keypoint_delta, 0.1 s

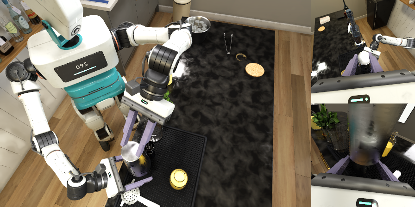R -89 783 163, 79 50 35, 41 0 -91, 100. L -93 516 164, -37 74 -56, -84 -1 54, 43. Camera 834, -4 86 51, 100 5 0

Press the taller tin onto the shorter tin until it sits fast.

R487497496498500505502500497 L518480532473502520532501482
